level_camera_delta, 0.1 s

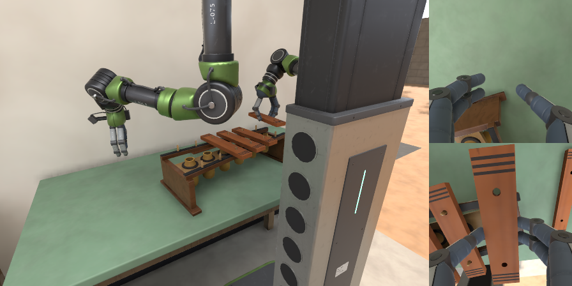R 211 277 959, 0 100 1, 90 -1 44, 40, tips 0 -28 144, 12 29 146, -12 29 146. L -334 304 729, 0 100 0, -19 0 98, 44, tips 0 31 146, 12 -30 147, -12 -30 147. Base. Camera 475, -2 38 93, 100 4 0

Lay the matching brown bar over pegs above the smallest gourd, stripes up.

R495518472498480501485t500520494i500483495m500483495 L500500500t500500500i500500500m500500500 B500500500
